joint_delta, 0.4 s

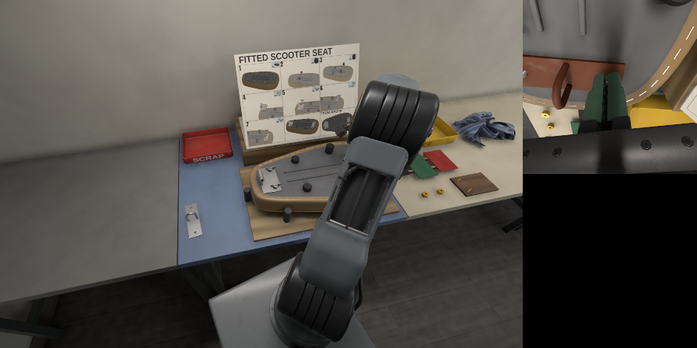R joints 52 31 88 0 61 -145, 371 -398 117, 0 0 -100, 100 5 0, 2. Torso joints 456. Base. Camera 9 133 647, 58 -28 -77, -43 -90 0

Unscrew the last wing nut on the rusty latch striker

R500500500499500272534 B500500500
